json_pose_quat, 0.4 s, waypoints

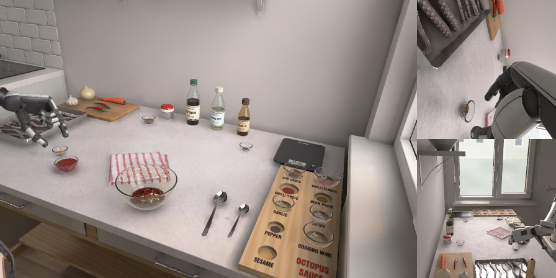R 552 402 66, 0 -70 -71, 100 0 1, 40, tips 21 24 177, 21 108 178, 9 62 106, -14 57 94, -30 56 85. Base. Camera -87 -526 568, 81 40 -44, 46 -88 5
{"arm": {"position": [0.552, 0.402, 0.066], "rotation": [0.269, 0.656, 0.653, -0.266], "gripper": 0.040, "thumb": [0.021, 0.024, 0.177], "index": [0.021, 0.108, 0.178], "middle": [0.009, 0.062, 0.106], "ring": [-0.014, 0.057, 0.094], "little": [-0.030, 0.056, 0.085]}, "base": [0.000, 0.000, 0.000]}

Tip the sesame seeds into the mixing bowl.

{"arm": {"position": [0.552, 0.400, 0.063], "thumb": [0.021, 0.025, 0.177], "index": [0.021, 0.109, 0.178], "middle": [0.009, 0.062, 0.105], "little": [-0.030, 0.056, 0.084]}}
